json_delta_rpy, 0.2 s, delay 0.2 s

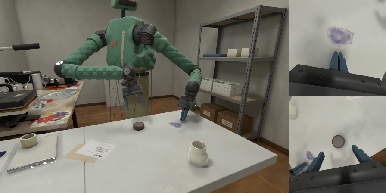R 525 377 846, 25 33 -91, 35 -91 -23, 89. L 363 622 745, 35 -17 -92, -45 -89 0, 3. Camera 1238 801 1134, -86 -44 -26, -45 89 -2

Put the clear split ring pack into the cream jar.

{"right": {"position": {"x": 2.0, "y": 1.8, "z": -3.3}, "rotation": {"roll": -1.6, "pitch": 0.4, "yaw": 2.3}}, "left": {"position": {"x": 14.6, "y": 7.4, "z": 14.7}, "rotation": {"roll": -0.4, "pitch": -1.5, "yaw": 1.0}, "grip": 0.05}}
